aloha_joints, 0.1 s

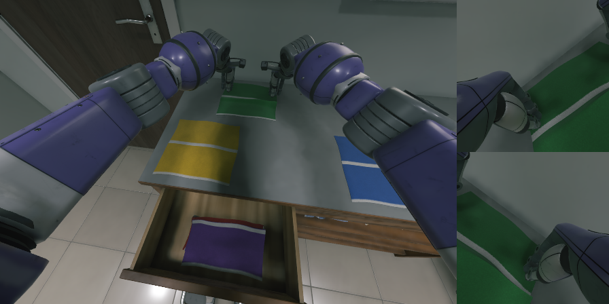R joints 106 10 -70 41 48 -57 32, 754 -94 839, 1 0 -100, 100 2 1, 0, tips 14 43 125, 22 52 126, 4 51 125, -13 49 122. L joints 107 8 -70 35 53 -53 24, 761 90 840, 1 0 -100, -100 10 -1, 0, tips 14 -43 124, 21 -53 126, 4 -53 125, -13 -50 122. Torso joints 359. Base. Head 8 56. Camera 177 10 1226, 55 8 -83, 14 -99 0
[1.866, 0.141, -1.216, 0.607, 0.919, -0.927, 0.419, 0.00, 0.014, -0.043, 0.124, 0.021, -0.053, 0.126, 0.004, -0.053, 0.125, -0.013, -0.050, 0.122, 1.846, 0.181, -1.217, 0.714, 0.836, -0.986, 0.567, 0.00, 0.014, 0.043, 0.125, 0.022, 0.052, 0.126, 0.004, 0.051, 0.125, -0.013, 0.049, 0.122, 0.359, 0.000, 0.000, 0.000, 0.140, 0.978]

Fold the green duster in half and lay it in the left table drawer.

[1.844, 0.212, -1.225, 0.761, 0.887, -0.973, 0.499, 0.02, 0.015, -0.039, 0.124, 0.021, -0.054, 0.126, 0.004, -0.055, 0.126, -0.013, -0.055, 0.122, 1.826, 0.238, -1.221, 0.841, 0.812, -1.028, 0.628, 0.00, 0.015, 0.041, 0.124, 0.021, 0.053, 0.125, 0.004, 0.053, 0.125, -0.013, 0.053, 0.122, 0.359, 0.000, 0.000, 0.000, 0.139, 0.976]
